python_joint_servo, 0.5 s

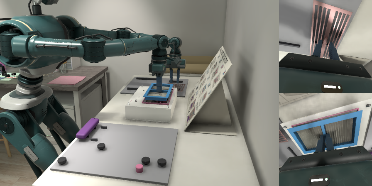R joints 87 0 -87 48 -95 90 51, 576 1 101, 0 0 -100, -5 -100 0, 7. L joints 81 28 -84 39 -91 84 -84, 629 299 54, 1 -11 -99, 100 -7 2, 24. Torso joints 352. Base. Camera 697 -1121 462, -18 93 -32, 98 18 -2
right.servo_j([1.512, -0.002, -1.515, 0.834, -1.651, 1.570, 0.885])
right.gripper.move(0.007)
left.servo_j([1.421, 0.489, -1.459, 0.680, -1.584, 1.466, -1.459])
left.gripper.move(0.024)
torso.move(0.352)
base.move(0.000, 0.000, 0.000)

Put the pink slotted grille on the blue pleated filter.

right.servo_j([1.489, -0.006, -1.526, 0.826, -1.661, 1.547, 0.880])
right.gripper.move(0.000)
left.servo_j([1.391, 0.445, -1.464, 0.604, -1.584, 1.449, -1.493])
left.gripper.move(0.000)
